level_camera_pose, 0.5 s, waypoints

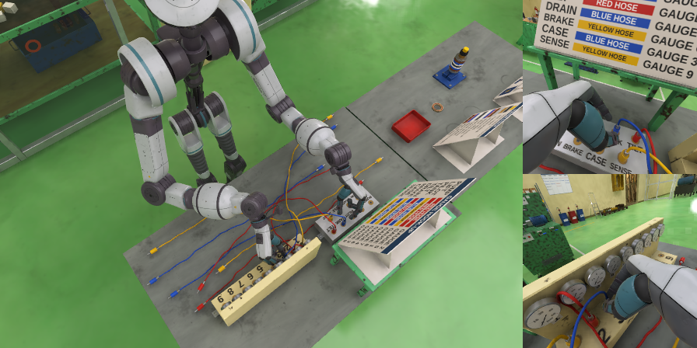R 76 1489 442, 59 79 -16, -34 6 -94, 0, tips 23 45 153, 25 70 155, 9 54 88. L 347 1475 625, -26 77 -58, -93 -4 36, 14, tips 21 -34 153, 23 -82 155, 9 -54 93. Base. Camera 1580, 0 88 48, 100 0 0
R519872360559579484466506406000t500500500i500500500m500500500 L587869406474577442407496536014t500500500i500500500m500500500 B500500500

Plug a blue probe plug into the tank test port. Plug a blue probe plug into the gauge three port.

R519873361558580484466506406000t500499500i500501500m500500499 L587869406474578442407496536014t500501499m500499499
